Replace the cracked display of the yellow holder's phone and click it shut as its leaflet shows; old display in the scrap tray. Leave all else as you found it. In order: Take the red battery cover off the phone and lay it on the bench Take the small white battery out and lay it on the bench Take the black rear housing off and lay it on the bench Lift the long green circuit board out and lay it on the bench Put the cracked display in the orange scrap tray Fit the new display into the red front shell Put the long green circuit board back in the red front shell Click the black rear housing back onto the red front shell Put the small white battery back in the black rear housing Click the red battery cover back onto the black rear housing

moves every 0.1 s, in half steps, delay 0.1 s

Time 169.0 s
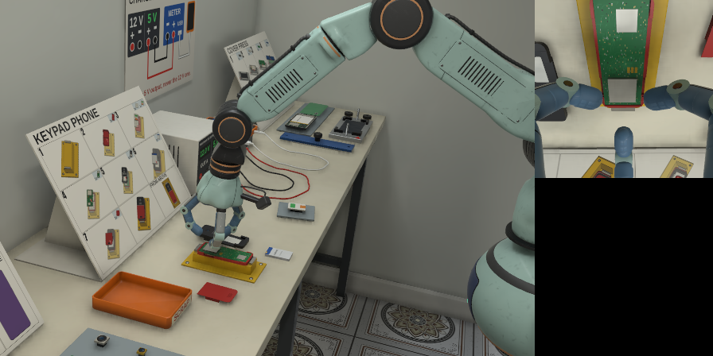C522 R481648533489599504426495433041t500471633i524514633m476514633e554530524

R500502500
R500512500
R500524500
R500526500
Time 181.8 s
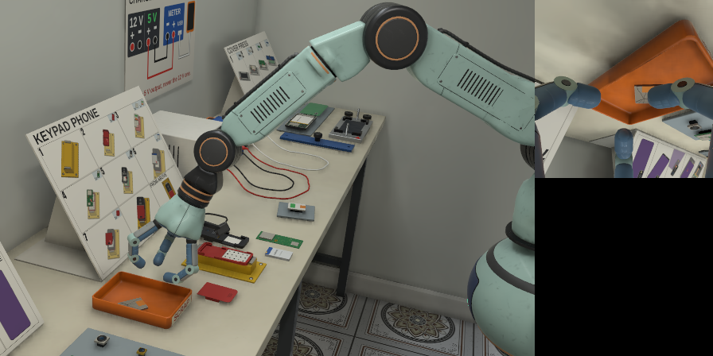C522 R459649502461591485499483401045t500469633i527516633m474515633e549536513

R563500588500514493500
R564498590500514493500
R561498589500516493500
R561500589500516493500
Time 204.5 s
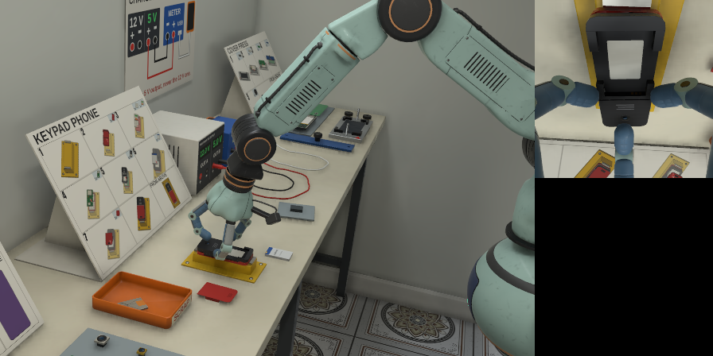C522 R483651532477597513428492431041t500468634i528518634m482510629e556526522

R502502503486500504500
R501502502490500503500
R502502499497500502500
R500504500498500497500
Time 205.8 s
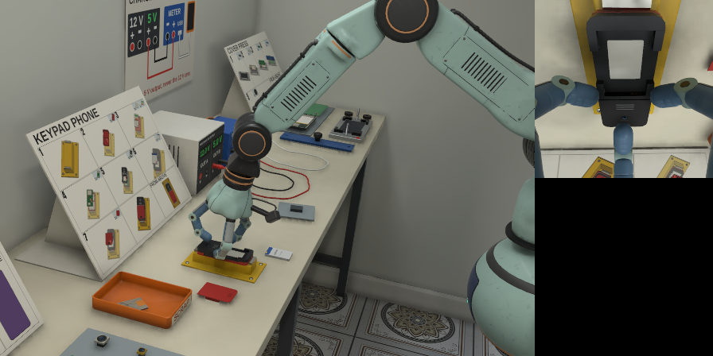C522 R483652532478597505428488432041t500467634i528518634m482509629e556527524

hold
Rt500505498i495494497
R500500500t500500499i499500500
Rt500498503i502501503m498501500
Rt500496505i504502505m496502500
Rt500497504
R500498500t500501499i502501503
R500480500t500501498i499499498m492505506
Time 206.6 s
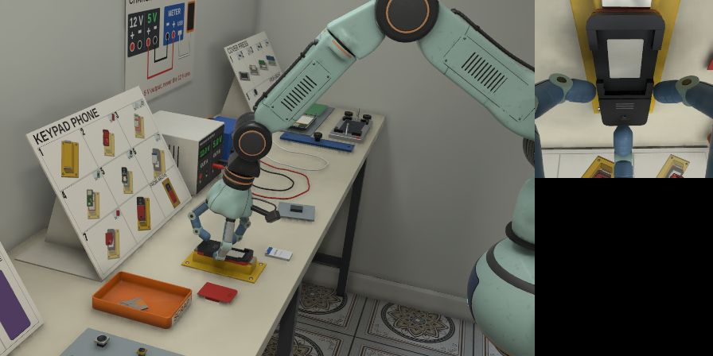C522 R483652532478597505428488432048t500464638i532519639m480511629e556527524

R506464503t500504496i496497494m494504504
R533474513t500504496i496497494
R561494525t500502498i500499500m500501500
R581506536t500502499i498498502m503498499
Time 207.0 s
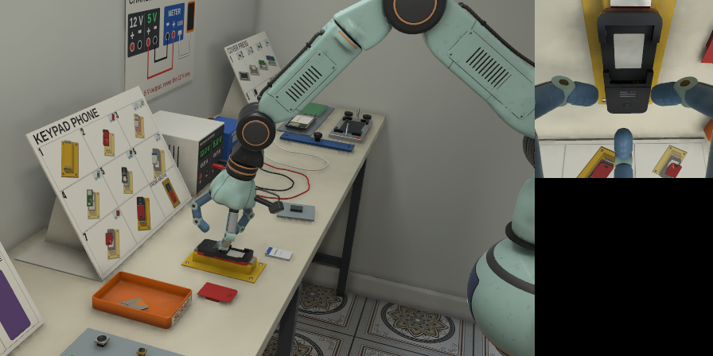C522 R486647533478597505428488431048t500468634i528517634m473515633e559522525

R591508537502498499500t500499500i500499500m500500499
R594510538t500501500i495497497m503498498
R589514538501498497500t500504499i493496495m506497497
R568524530t500506498i491495495m508496497
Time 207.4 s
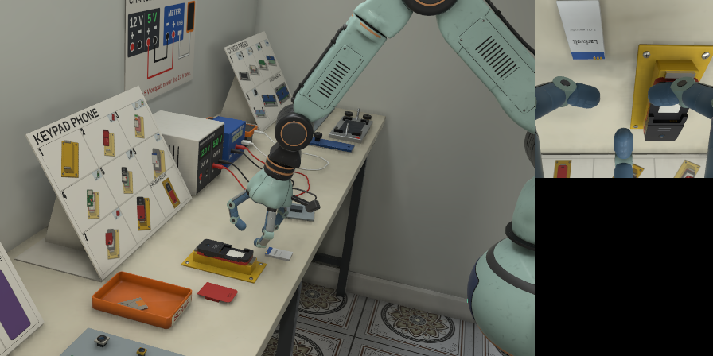C522 R505648541478597506429488431045t500469633i527515634m475514632e566515529

R546528520t500499500i502501500m496502502
R524520509
hold
R500502500
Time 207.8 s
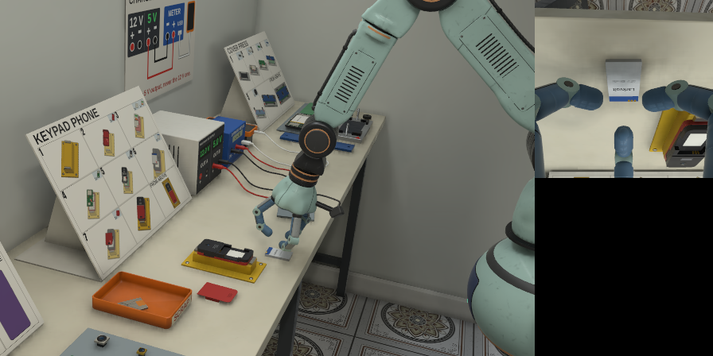C522 R516653546479598506429488430041t500470632i524514632m476514632e568514533

Ri501501500m499501500
R498502501
R492516502
R486530504
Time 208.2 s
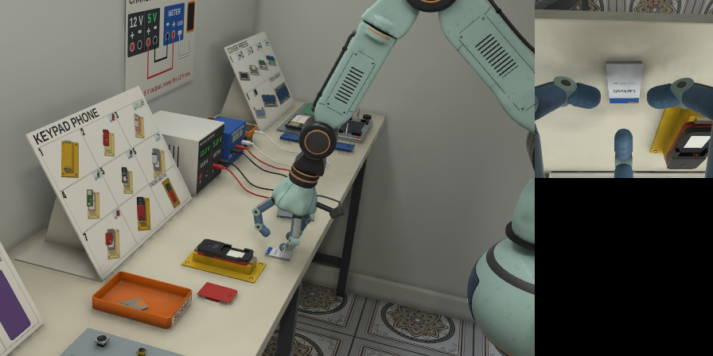C522 R516654546479598506429489430046t500469633i527515633m473515633e568515533

R488534503
R494526501
R500514500
hold
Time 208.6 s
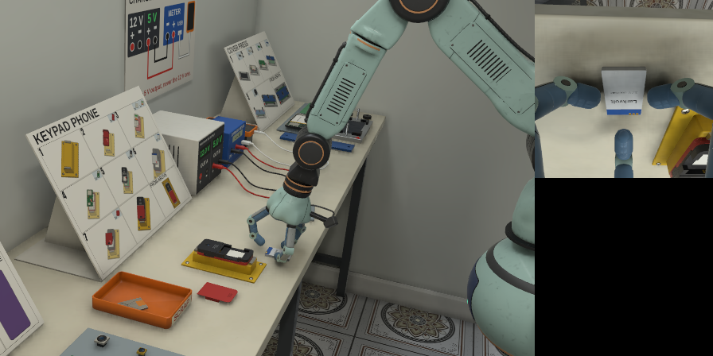C522 R514660546479598506429489430046t500469633i527516633m473515633e563520534

hold
hold
Rt500503500i496497500m504498500
hold
Rt500504500i496497500m504498500
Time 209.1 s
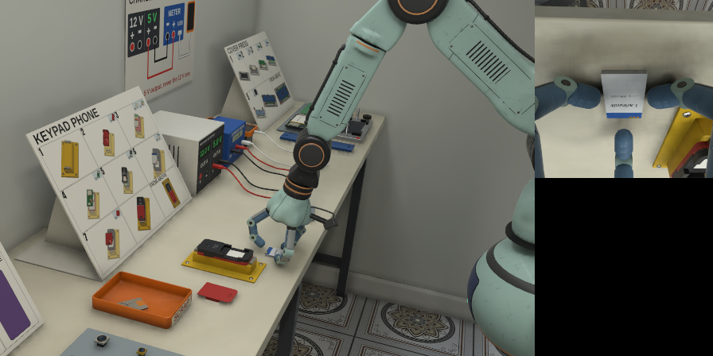C522 R514660546479598506429489430044t500470633i526515633m474515633e563520534

Rt500502499i499499499m501499499
Rt500504498i496498498m504498498
Rt500506497i493496496m506497497
R500498500m506497497
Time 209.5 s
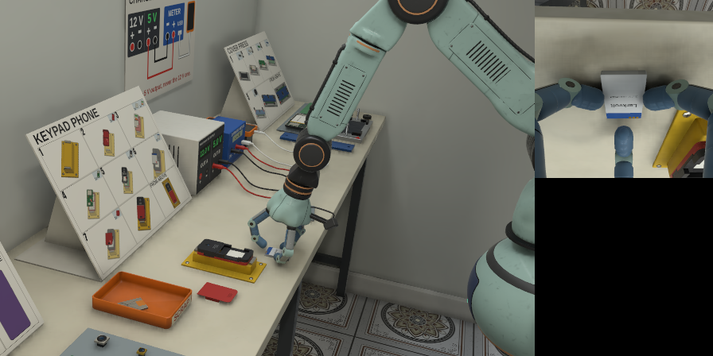C522 R514660546479598506429489430037t500473633i523514633m477513632e563520534

R500494500t500506498i493494496m504497498
R500490500t500506498i494492496m503498499
R500486500
R500486500m501500500
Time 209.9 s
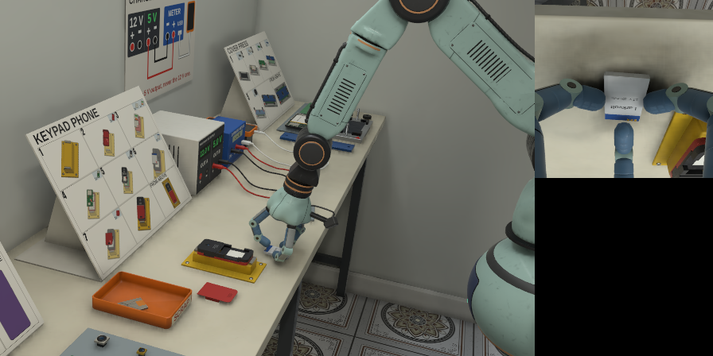C522 R514659546479598506429489430032t500473633i521515632m483510629e564519534

Ri496492497m499501501
R500498500t500505498i498493498m497501502
Rt500504498i499494499m496502502
Rt500503498i500495499
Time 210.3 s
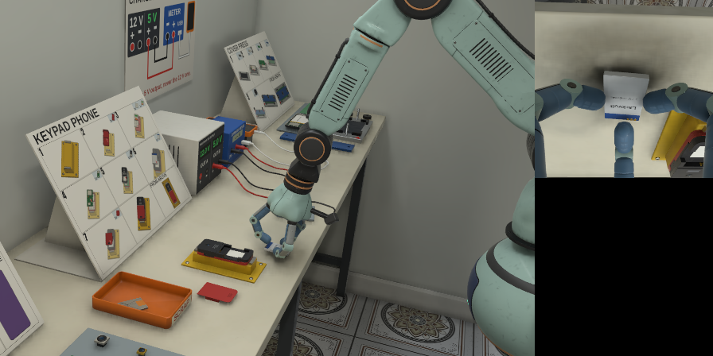C522 R514657546479598506429489430032t500473633i521515632m483510630e565518534

R499486498i500496499m497502501
R495464496t500502499i499497499
R478452483503500501500t500503499i497497498
R451458464507498500500t500504498i495495496m502499499
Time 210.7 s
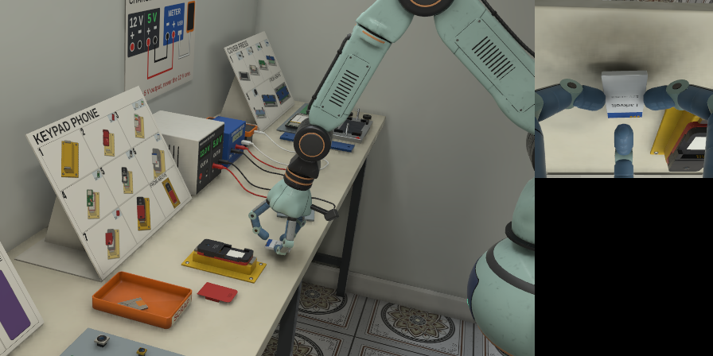C522 R513654546479598506429489430035t500474633i524514633m480512631e567516533

R429472449510498501500t500505498i493494496m503498499
R416488440511500503500t500505497m504498498
R422502446511500503500
R440512456508498502500
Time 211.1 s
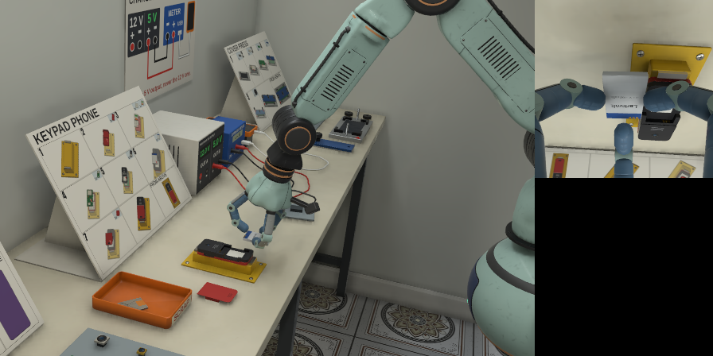C522 R499647536478597512430492429033t500474633i522515633m482510630e564516524

R462512471505498501500i496493497m500500501
R483506487m499500501
hold
Rt500504498i497494497m499501500
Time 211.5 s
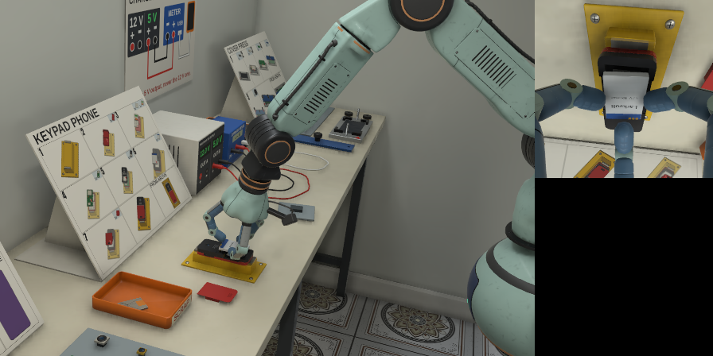C522 R490649530477596516430496428032t500474633i522515633m483510630e559521520

Ri497494498m498501501
R501502502497500502500t500503499i498495498
R501506502493498504500m498501501
R499508503493498504500
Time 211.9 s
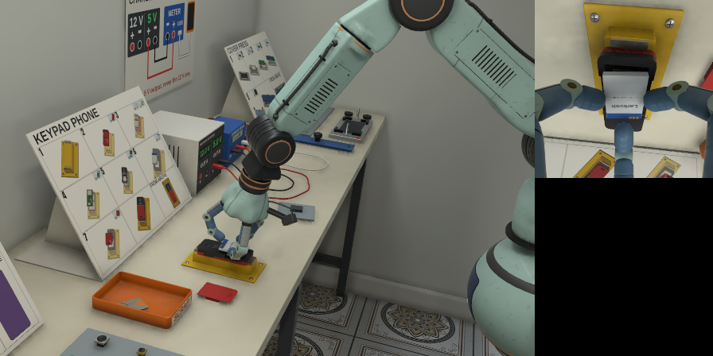C522 R490650530476596515430494429034t500474633i523514633m481511631e559521520

R501506502i497495498
R502504499t500504498
R502502496i496495497m501500499
R501502497496500498500i496494497
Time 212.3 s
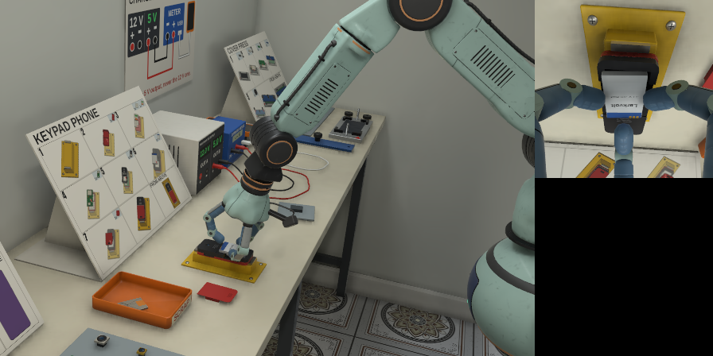C522 R490651530475596512431491428035t500473633i523514633m480511631e559521521

R500504500490500494500t500505498m502499499
R499506503487500494500i495493497
R499506503t500505497
R500504500t500503499i498496499
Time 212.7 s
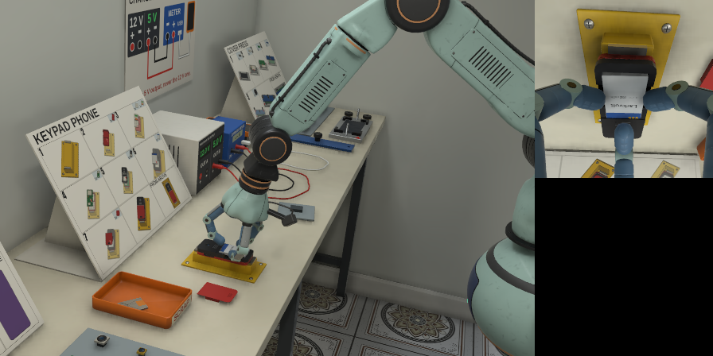C522 R490652530478597507431489429034t500473633i523514633m482511630e559522523

Rt500499500i500500499m499501500
R500502500t500497500i502501500m497502500
Rt500496500i503502500m496502501
R500500500m497502500
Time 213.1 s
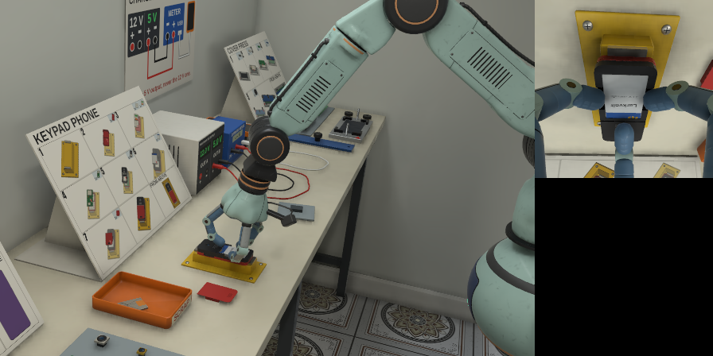C522 R490652530478597506431488429035t500473633i523514633m481511630e558523523

Ri502501500m497502501
Ri501500500m497502502
Rt500501500i500499500m497501502
hold
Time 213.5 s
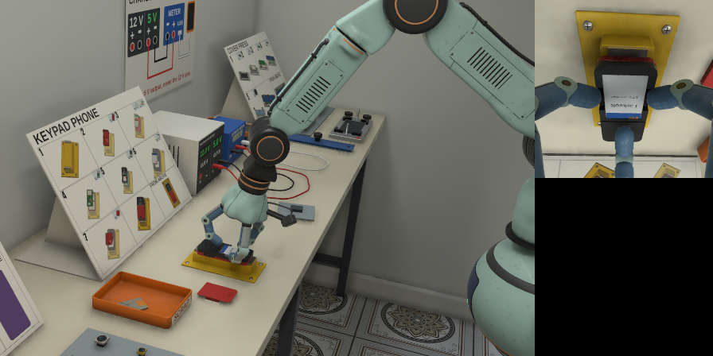C522 R490652530478597506431488429042t500469633i526516633m477514632e558523523

Rm498501500
Rt500500499m499501500
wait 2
R500482500
R500464496t500497502i505502503m495503504
R495468475501502502500t500493506i507503505m493504506
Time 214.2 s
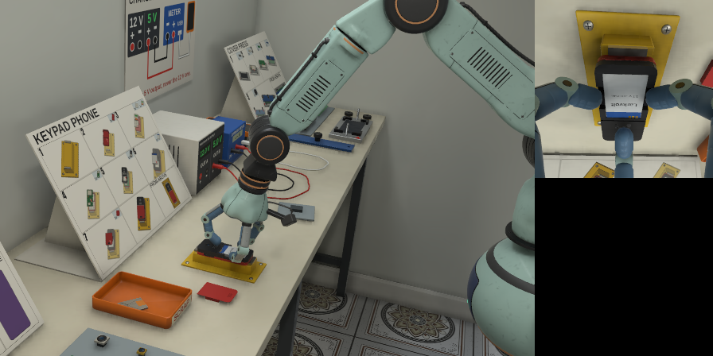C522 R490651530478597506431488429043t500470632i525515633m475515632e559522523

R488484451501504502500t500494505i506503505
R482496429501506502500
R481500419499506503500t500498501
R482506418500506504500t500499500
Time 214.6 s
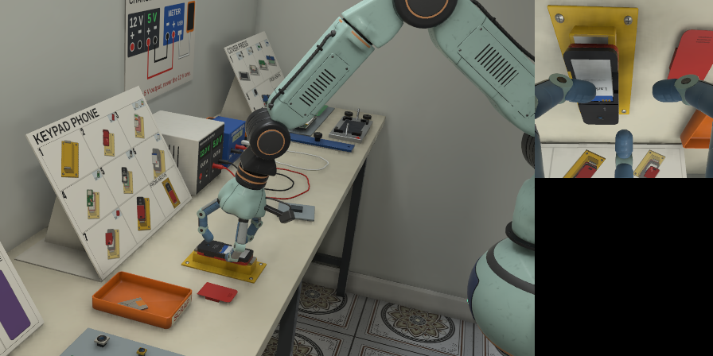C522 R488646521477597507429488431057t500464638i532518638m468519638e560520518

R483514427502506503500t500500499
R488526447501504502500t500501500
R495532471t500500501
R498522489
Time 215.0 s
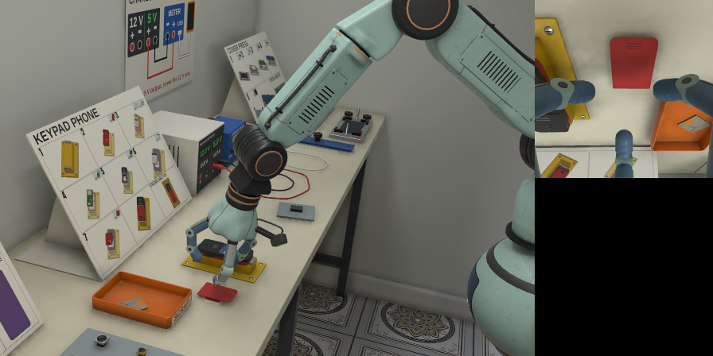C522 R485650505475597509426487434057t500464637i532518639m468519638e557524509

R499508498498500501500
hold
hold
R494514501
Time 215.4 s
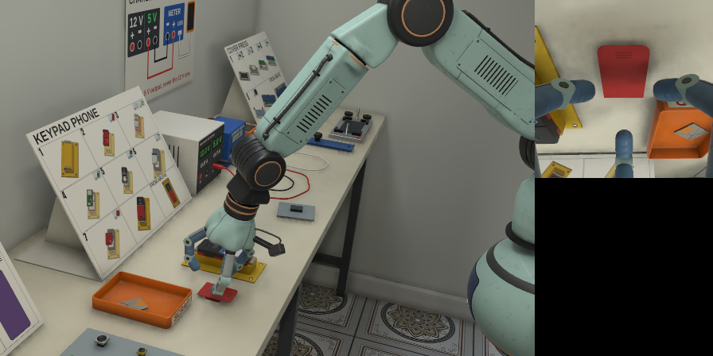C522 R484652504475596508426487434058t500463639i532518639m468519638e556526508

R489526504
R490530503
R497522502t500501498i498499498m501499498
R500514500t500503499i496498499m503498499
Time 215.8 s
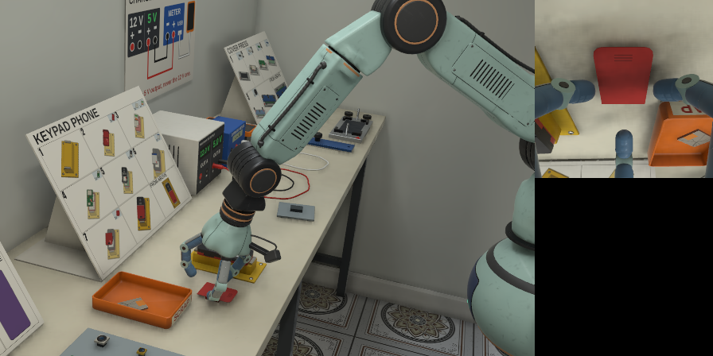C522 R483657504475597508426487434058t500463639i532518639m468519638e553529508

R500506500t500501498i497498496m503498496
R500504500t500502499i499500500m501499500
R500504500t500503500i496498499m504498499
Rt500505499i494497498m506496498
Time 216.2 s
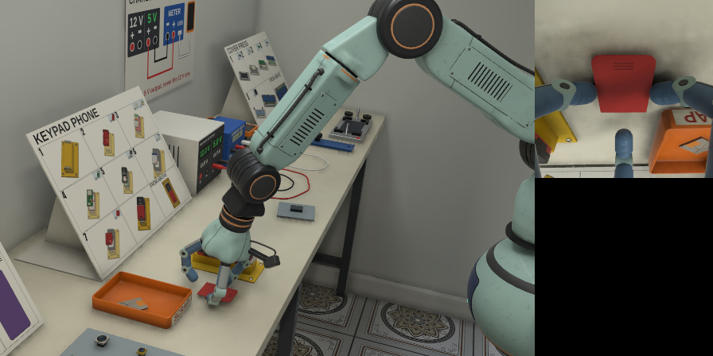C522 R483659504475596508426486434052t500465637i529517636m471517635e553531508

Rt500503499i496497498m504498498
Ri497497498m502499498
R498502501t500504496i496495495m502499496
hold
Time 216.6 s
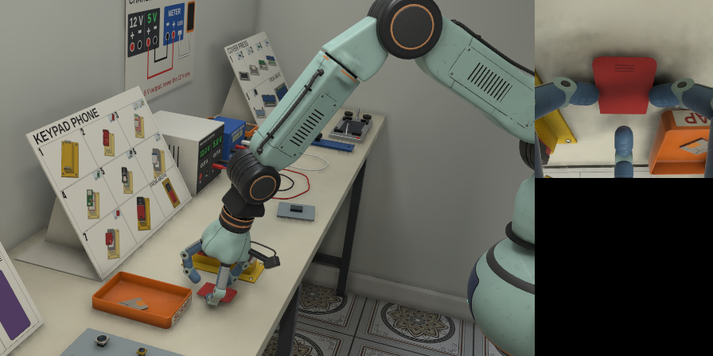C522 R483659504475596508426486434046t500467636i527517636m475514634e553531508

Rt500505496i495495495m502499497
R500498500t500506497i495493496m502499499
R500494500
R500488500t500507497i494491496m503498499
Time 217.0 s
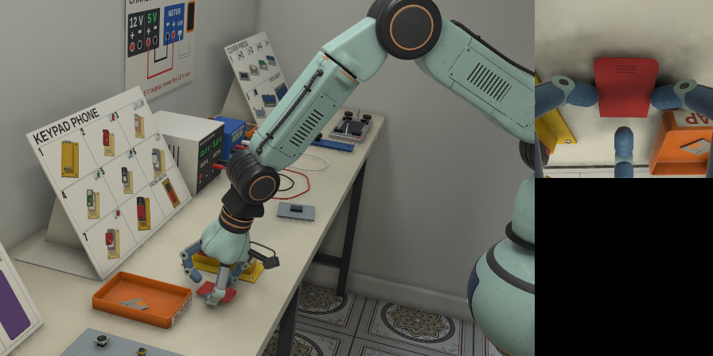C522 R482659505475596508426486434044t500467634i527518634m478513630e552531508

R500484500i493491496
R500486500t500508497i492490495m503498499
hold
Rt500507497i494491496m500500499
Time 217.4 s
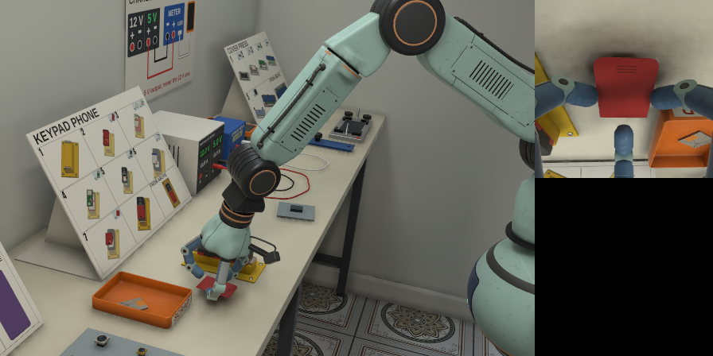C522 R482656505475596508426486434042t500467634i527518634m481511629e554529509

Rm499501500
Rt500506497i495491496m498501501
R502488503m498501501
R502466508i496491497
R507456528499500498500
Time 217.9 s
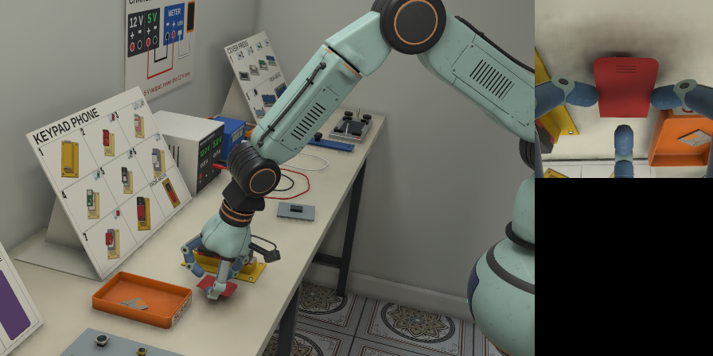C522 R483655505475596508426486434043t500467634i527518634m480511630e554528509

R514462556499498494500i495491496
R521476580497496490500i494491496m501500500
R524490593496496489500t500507497
R521504585497496490500
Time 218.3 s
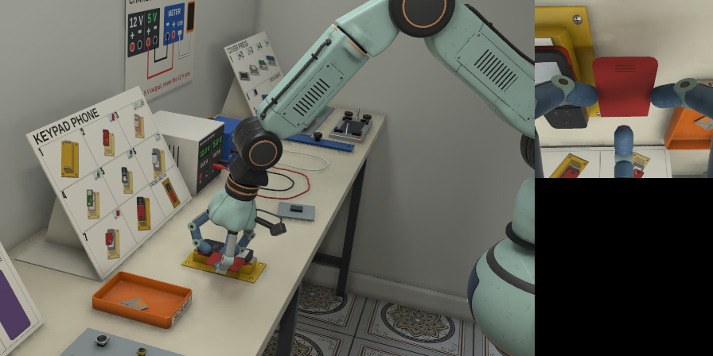C522 R486648516478597506427488433044t500467634i528518634m479512630e558522515

R516516563498496492500
R509516539
R504508519
hold
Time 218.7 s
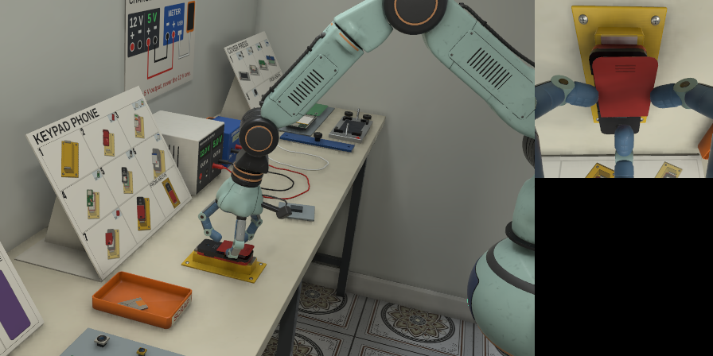C522 R489650530484599504428491431043t500467634i528518634m480512630e558523523

hold
hold
R500504500498500501500
R500506500497500502500
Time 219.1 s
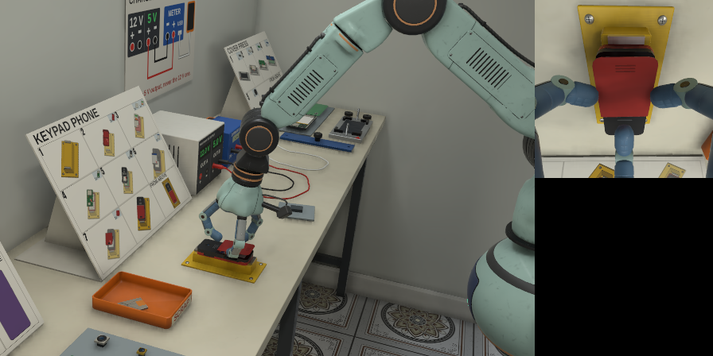C522 R489650530484599504428491431043t500467634i528518634m480512630e558523524

R500506500
R498504501
R496504500
R494502501
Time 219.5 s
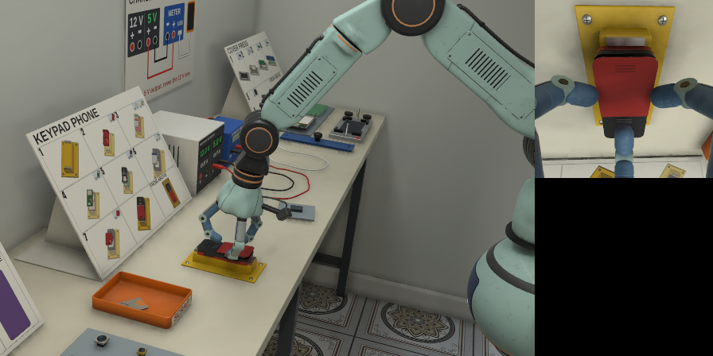C522 R489651530483598503428489432043t500467634i528518634m480512630e558524524

R498502501501502506500
R501502502502502511500
R502504499502500508500
R501504497
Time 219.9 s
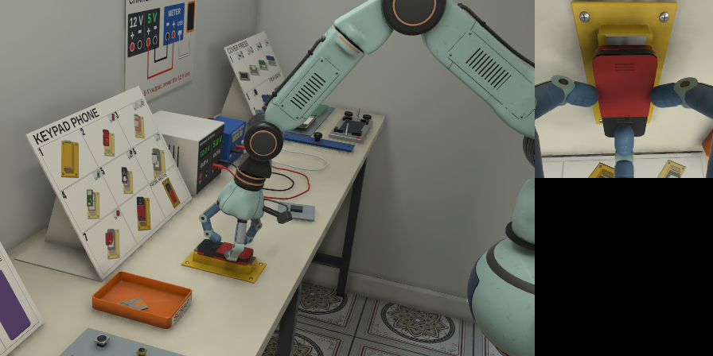C522 R489652531478598504428486432043t500467634i528517634m480512630e558524524

R501506497
R500506500
R500504500t500506498i495491497m499500501
R500502500
R500500500m499500500
R500498500i495492497
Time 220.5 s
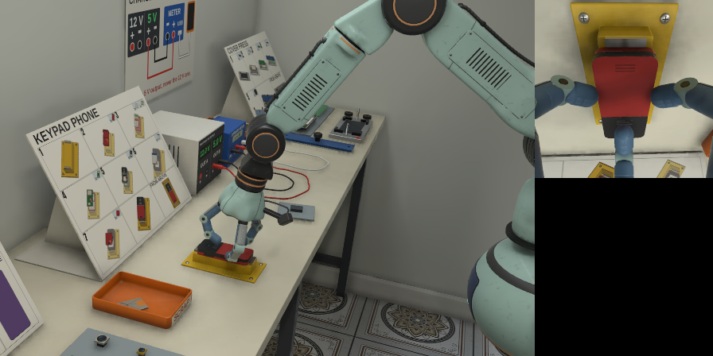C522 R489652531478597504428486432044t500467634i528518634m480512630e558524524

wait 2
Rt500503499i497496498
R500500500t500499500i500499500
Rt500498503i502501503m498501500
Rt500497504i503502505m497502500
Rt500497503i503502504
R500498500t500499501
R502476499t500500499i499499498m494503505
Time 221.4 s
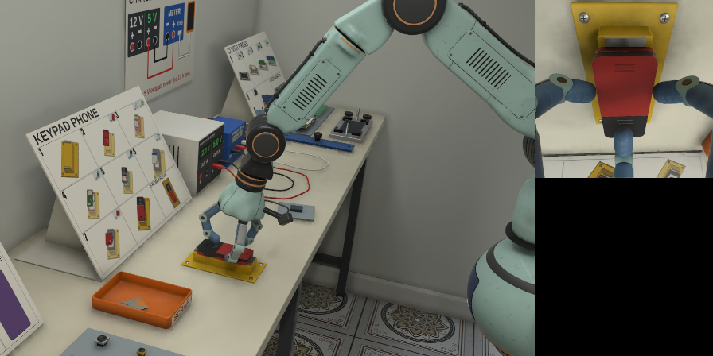C522 R489652531478597504428486432050t500464637i531519638m477513630e558523524

R505450497t500501500i502500502m491505510
R521432492500500504500t500488509i512506509m485509514
R540424489501500509500t500482509i514508508m481511511
R557420483502500511500i512507506
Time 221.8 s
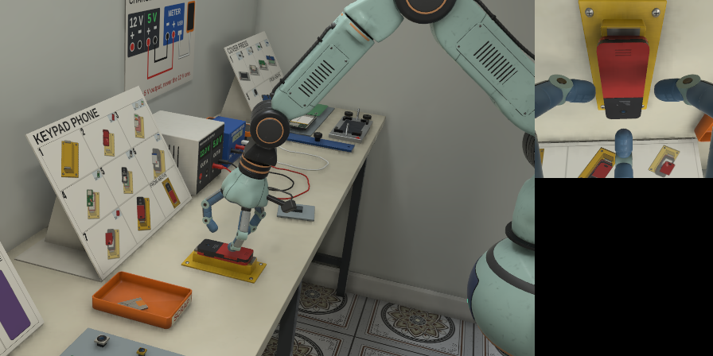C522 R491643530476597504428485432062t500462640i535521641m467519640e564517523

R564422479502500511500
R556436481502500511500m497502501
R543452487500500507500i501500500
R524474493499500503500t500499501
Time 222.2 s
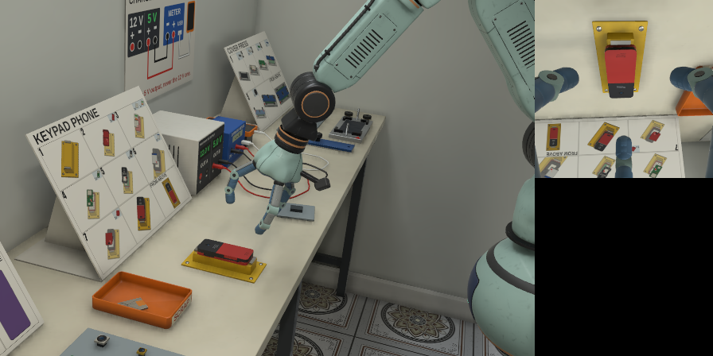C522 R503626526468594505430480432092t500447646i547528647m453527646e580501520

hold
Rt500499500
hold
hold
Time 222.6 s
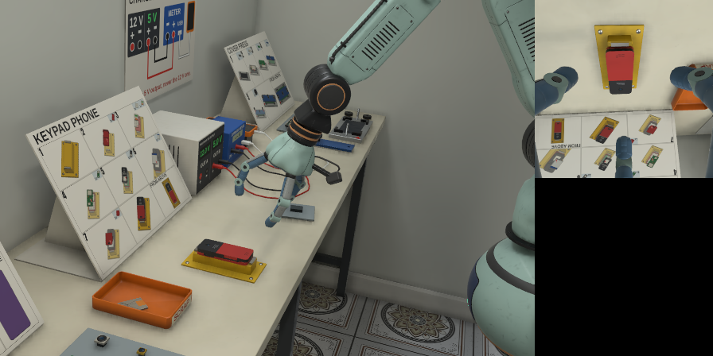C522 R506623525466594505430479432093t500445647i547527647m453527647e585498520

hold
hold
hold
hold
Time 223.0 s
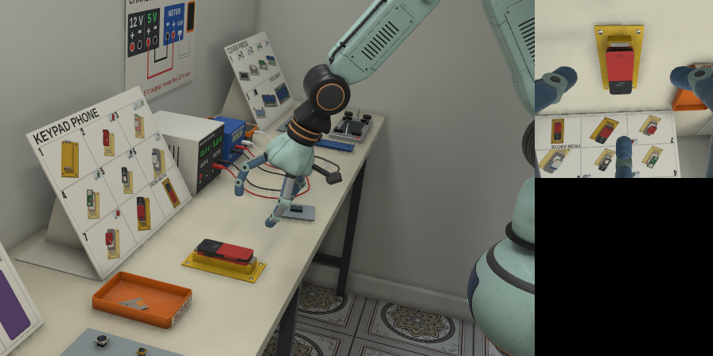C522 R506623525466594505430479432093t500445646i547527647m453527647e585499520

hold
hold
hold
hold
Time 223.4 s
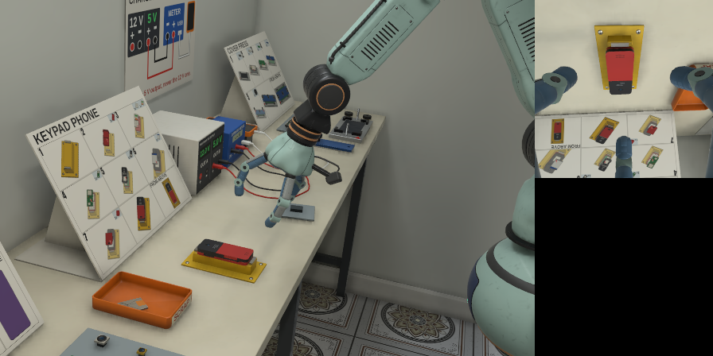C522 R506623525466594505430479432093t500445646i547527647m453527647e585499520

done
